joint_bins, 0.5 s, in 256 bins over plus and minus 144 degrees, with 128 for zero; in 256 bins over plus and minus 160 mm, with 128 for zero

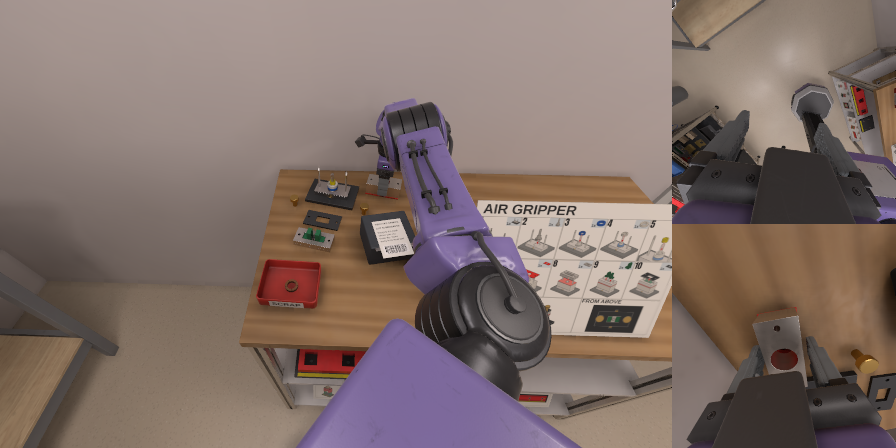R joints 104 44 -25 44 36 -67 116, 437 -702 30, 0 0 -100, -42 91 0, 62. L joints 170 -8 -42 82 53 -118 1, 403 427 509, 0 0 -100, 0 -100 0, 94. Torso joints 808. Base. Head -50 49. Camera 99 -59 670, 42 -50 -76, -77 -64 0

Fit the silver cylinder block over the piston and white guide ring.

130 128 127 129 128 128 128 102 128 128 128 128 128 128 128 255 128 128 128 128 128 128
